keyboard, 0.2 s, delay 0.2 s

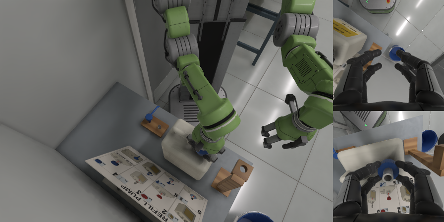R 99 676 185, 0 100 1, 71 1 -71, 30, tips 19 -23 146, 18 23 146, -18 23 146, -18 -23 146. L 319 628 193, 0 100 0, 100 0 -3, 32, tips 18 24 147, 18 -24 147, -18 -24 147, -18 24 147. Base. Camera 1657, -3 90 43, 100 4 0

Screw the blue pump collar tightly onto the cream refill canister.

R> e21 x15
